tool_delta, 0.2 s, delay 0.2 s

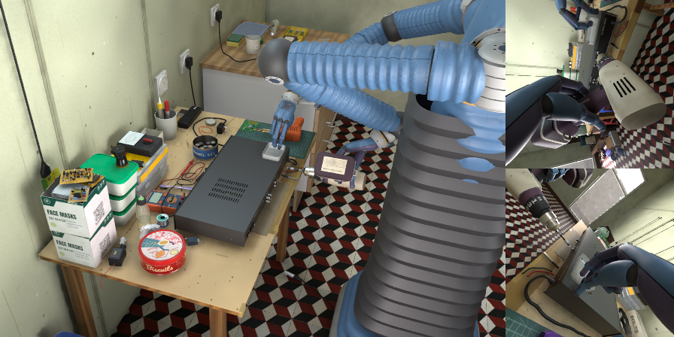R 121 982 1513, -23 95 -23, -32 -30 -90, 22, tips 15 22 145, 24 59 143, 6 58 142, -9 31 69. L 321 955 1266, -28 81 -52, 94 12 -33, 34, tips 12 -18 146, 23 -71 142, 6 -62 142, -9 -69 138. Camera 1071, 2 59 81, 100 -3 0

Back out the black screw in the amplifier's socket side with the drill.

R499503488500500500501t500496499i500500500m500500500r500500501 L499499496501501499485t500475499i499518495m500509496r499505499
